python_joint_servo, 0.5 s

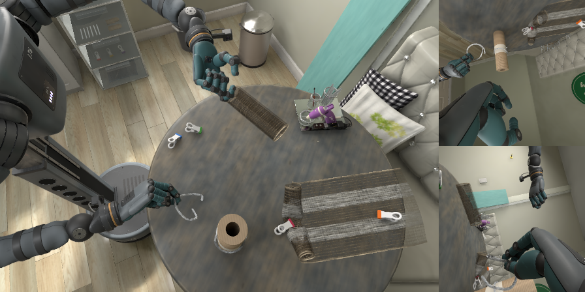R joints -59 34 27 133 -7 6 8, 343 -302 944, 80 -24 -55, 56 61 56, 0, tips 15 40 125, 26 50 126, 6 50 125, -10 43 56, -22 42 51. L joints 97 19 -102 75 8 29 -67, 543 -154 1179, 37 -82 44, 29 55 78, 9, tips 17 -30 106, 18 -64 108, 6 -43 74, -10 -41 66, -21 -39 60. Torso joints 748. Camera 413 -503 1595, 12 44 -89, 97 -26 0
right.servo_j([-1.032, 0.587, 0.475, 2.326, -0.123, 0.101, 0.145])
right.gripper.move(0.000)
right.move_thumb(0.015, 0.040, 0.125)
right.move_index(0.026, 0.050, 0.126)
right.move_middle(0.006, 0.050, 0.125)
right.move_ring(-0.010, 0.043, 0.056)
right.move_little(-0.022, 0.042, 0.051)
left.servo_j([1.687, 0.335, -1.780, 1.301, 0.142, 0.497, -1.168])
left.gripper.move(0.009)
left.move_thumb(0.017, -0.030, 0.106)
left.move_index(0.018, -0.064, 0.108)
left.move_middle(0.006, -0.043, 0.074)
left.move_ring(-0.010, -0.041, 0.066)
left.move_little(-0.021, -0.039, 0.060)
torso.move(0.748)

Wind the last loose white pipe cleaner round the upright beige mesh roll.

right.servo_j([-0.944, 0.423, 0.558, 2.093, -0.358, 0.538, -0.193])
right.move_thumb(0.016, 0.056, 0.119)
right.move_index(0.022, 0.041, 0.123)
right.move_middle(0.005, 0.044, 0.122)
right.move_little(-0.021, 0.042, 0.051)
left.servo_j([1.662, 0.194, -1.740, 1.004, 0.048, 0.763, -1.308])
